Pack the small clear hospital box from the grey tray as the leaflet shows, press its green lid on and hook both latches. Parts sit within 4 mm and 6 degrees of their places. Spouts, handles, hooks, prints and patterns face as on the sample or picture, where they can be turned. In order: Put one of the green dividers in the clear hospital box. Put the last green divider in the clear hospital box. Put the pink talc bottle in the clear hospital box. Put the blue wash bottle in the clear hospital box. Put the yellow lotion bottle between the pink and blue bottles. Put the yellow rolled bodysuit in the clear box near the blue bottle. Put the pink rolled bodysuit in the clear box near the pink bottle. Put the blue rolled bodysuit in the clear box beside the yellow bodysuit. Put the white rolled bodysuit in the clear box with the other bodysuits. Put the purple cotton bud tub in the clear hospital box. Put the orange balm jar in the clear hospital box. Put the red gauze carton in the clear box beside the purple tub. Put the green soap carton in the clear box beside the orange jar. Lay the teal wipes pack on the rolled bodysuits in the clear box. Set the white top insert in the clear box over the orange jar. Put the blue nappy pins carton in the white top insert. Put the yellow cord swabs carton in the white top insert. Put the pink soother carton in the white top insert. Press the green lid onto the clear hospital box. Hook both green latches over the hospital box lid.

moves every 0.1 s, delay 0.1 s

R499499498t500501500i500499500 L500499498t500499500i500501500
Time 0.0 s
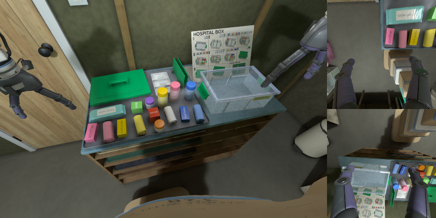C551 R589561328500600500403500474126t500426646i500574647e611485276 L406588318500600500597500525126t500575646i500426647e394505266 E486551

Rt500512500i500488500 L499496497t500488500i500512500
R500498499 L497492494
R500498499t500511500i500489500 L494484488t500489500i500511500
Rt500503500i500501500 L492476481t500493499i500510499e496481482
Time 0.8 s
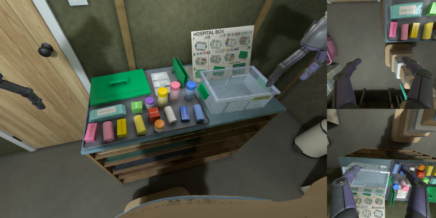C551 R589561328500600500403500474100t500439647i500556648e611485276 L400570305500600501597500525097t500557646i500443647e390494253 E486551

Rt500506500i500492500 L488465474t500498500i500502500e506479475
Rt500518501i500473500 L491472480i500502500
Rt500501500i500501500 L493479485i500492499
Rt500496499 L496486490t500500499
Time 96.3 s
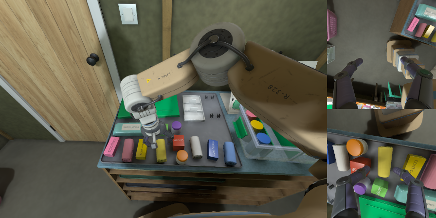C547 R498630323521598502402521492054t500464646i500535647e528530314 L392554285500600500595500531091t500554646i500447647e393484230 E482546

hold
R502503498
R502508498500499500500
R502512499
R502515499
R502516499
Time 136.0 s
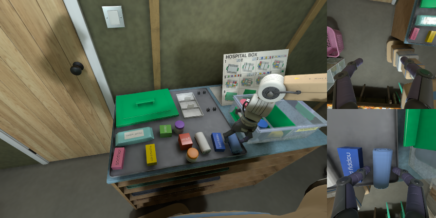C547 R585642335500600500600500500045t500469646i500531647e619542306 L391554285500600500595500531091t500554646i500447647e392484230 E482546

Rt500505500i500495500
Rt500504499i500494499
Rt500504499i500494499
hold
hold
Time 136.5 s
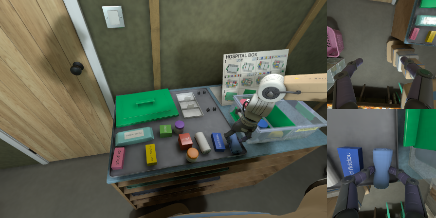C547 R585642335500600500600500500028t500477646i500522646e619542306 L391554285500600500595500531091t500554646i500447647e392484230 E482546

Rt500503500i500496499
hold
Ri500496499
Rt500503499
hold
R500499499i500497499
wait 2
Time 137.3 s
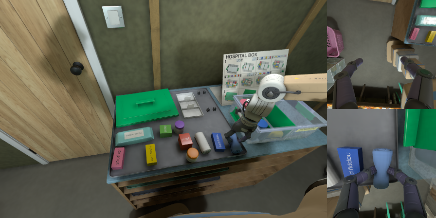C547 R585642335500600500600500500021t500480645i500519646e619542306 L391554285500600500595500531091t500554646i500447647e392484230 E482546

hold
R500493499
R500485499
R500473499
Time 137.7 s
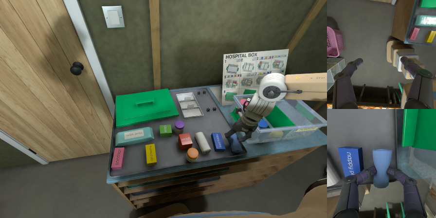C547 R585640334500600500600500500021t500481645i500518645e619541305 L391554285500600500595500531091t500554646i500447647e392484230 E482546

R500462499
R500454499
R501450500500502500500e502480495
R507452503499507499500e501476496
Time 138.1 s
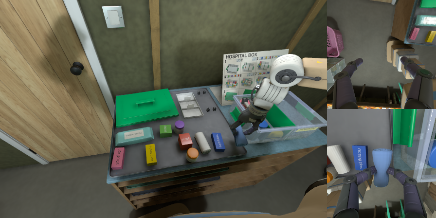C547 R585623335499600500600501499021t500481645i500518645e622536302 L391554285500600500595500531091t500554646i500447647e392484230 E482546

R514459507499512499500e500478496
R525469512499521500500e502484494
R535479517500530500500e501486495
R544491521500537499500e499492499
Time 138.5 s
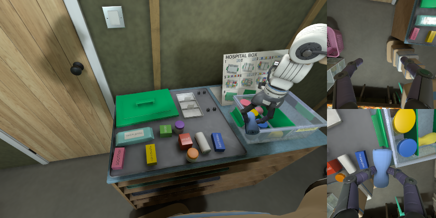C547 R596607340499600500595501468021t500481645i500518645e624527298 L391555286500600500595500531091t500554646i500447647e392485230 E482546

R549498524500541499500
R551502524500543499500
R550503524500542498500
R545502521500538498500
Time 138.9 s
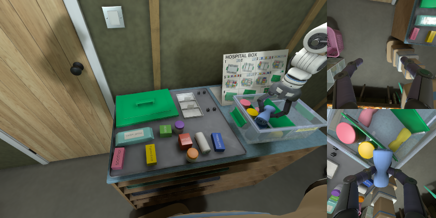C547 R617608351498600499557500418021t500481645i500518645e622527300 L391555286500600500595500531091t500554646i500447647e391485230 E482546

R538502518500532498500
R530502514500525498500
R523501511501520498500
R517500507501514498500
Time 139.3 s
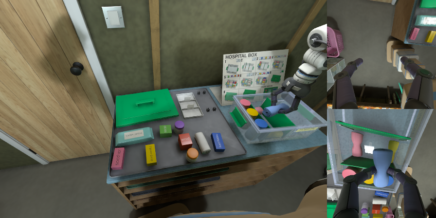C547 R631609358499600499520499402021t500481645i500518645e613529309 L391555285500600500595500531091t500554646i500447647e391485230 E482546

R510499504501508499500
R505498502501504499500
R502498500500502499500
hold
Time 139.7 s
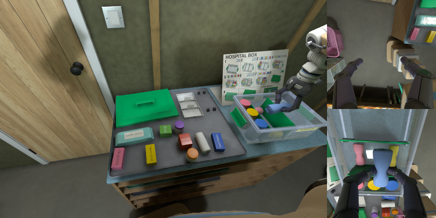C547 R634609360500600499512499401021t500481645i500518645e608531313 L391555285500600500595500531091t500554646i500447647e391485230 E482546

hold
R499498498
hold
hold
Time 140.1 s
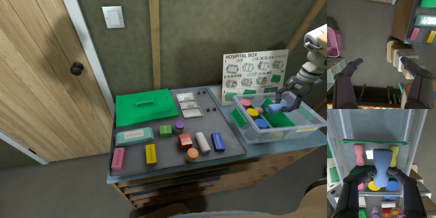C547 R635609360500600499512499401021t500481645i500518645e607532314 L391555285500600500595500531091t500554646i500447647e391485230 E482546

hold
hold
R498498497
R498498496
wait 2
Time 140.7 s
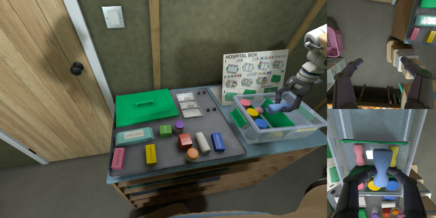C547 R634609360500600499512499401021t500481645i500518645e608531313 L391555285500600500595500531091t500554646i500447647e391485230 E482546

R498498498
hold
hold
hold
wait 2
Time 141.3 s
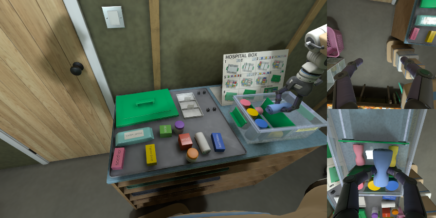C547 R634609360500600499512499401021t500481645i500518645e608531313 L391555285500600500595500531091t500554646i500447647e391485230 E482546

hold
R498503497
R498509497
R499518496
R499527497
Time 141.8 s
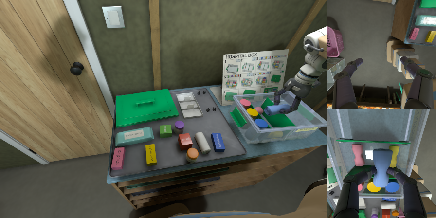C547 R634614360500600499512499401021t500481645i500518645e610533312 L391555285500600500595500531091t500554646i500447647e391485230 E482546

R499535498
R499539498
R499536499
R499530498
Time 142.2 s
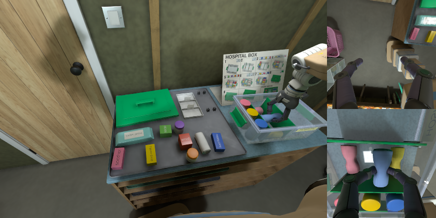C547 R634631359500600499512499401021t500481645i500518645e609543313 L391555285500600500595500531091t500554646i500447647e391485230 E482546

R499522498
R499516498
R499511499501500500500
R499508499
